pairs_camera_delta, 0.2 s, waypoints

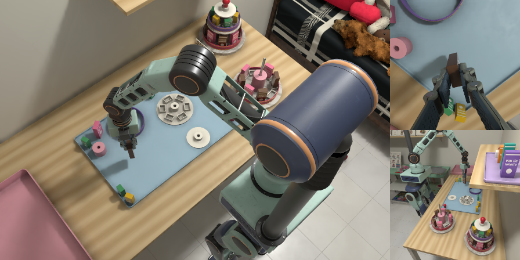R -238 53 1386, -2 49 87, 98 -16 12, 18. Base. Camera 1374, 2 -49 -87

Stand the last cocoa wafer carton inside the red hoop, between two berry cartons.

position x=+37 y=-38 z=+15 rotation rx=-0.2 ry=+3.9 rz=+7.0 grip=-1 | base forward=+0 left=+0 turn_left=+0.0
